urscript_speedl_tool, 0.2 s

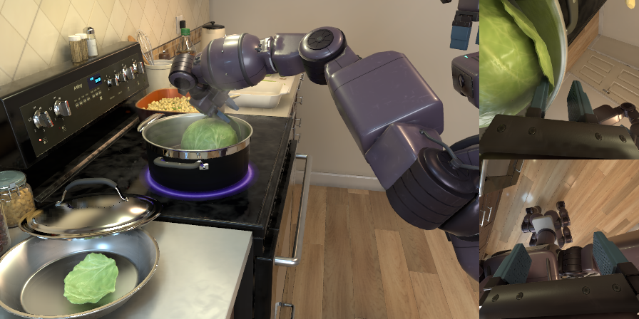R 540 168 1075, 0 100 0, 83 0 56, 94. L -30 371 1171, 59 71 39, 58 -71 41, 30. Camera 520, 0 40 92, 100 -1 0

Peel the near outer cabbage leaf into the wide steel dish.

speedl(in_tool([0.000, 0.000, 0.000, 0.00, 0.00, 0.00]), a=5) # right
rq_move(0) # right
speedl(in_tool([0.000, -0.011, -0.001, 0.00, 0.00, 0.00]), a=5) # left
rq_move(187) # left
